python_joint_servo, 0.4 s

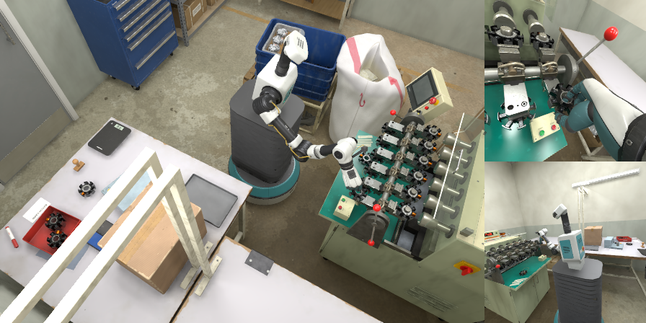R joints 60 5 91 -10 -103 36, 650 -299 976, 19 17 -97, 76 -65 4, 12, tips 20 28 124, 18 66 125, 7 45 63, -10 43 56, -22 42 51. Torso joints 222. Base. Camera 601 -1257 2469, -28 44 -85, 84 54 0
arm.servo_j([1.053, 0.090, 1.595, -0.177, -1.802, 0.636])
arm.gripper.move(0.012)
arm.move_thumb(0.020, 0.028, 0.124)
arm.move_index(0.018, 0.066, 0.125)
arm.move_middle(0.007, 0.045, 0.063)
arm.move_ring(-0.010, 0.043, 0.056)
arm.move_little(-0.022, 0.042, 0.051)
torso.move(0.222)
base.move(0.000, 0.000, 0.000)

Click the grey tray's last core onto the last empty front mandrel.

arm.servo_j([1.098, 0.057, 1.418, -0.240, -1.671, 0.682])
arm.gripper.move(0.000)
arm.move_thumb(0.019, 0.055, 0.114)
arm.move_index(0.020, 0.037, 0.113)
arm.move_middle(0.007, 0.045, 0.062)
arm.move_ring(-0.010, 0.044, 0.055)
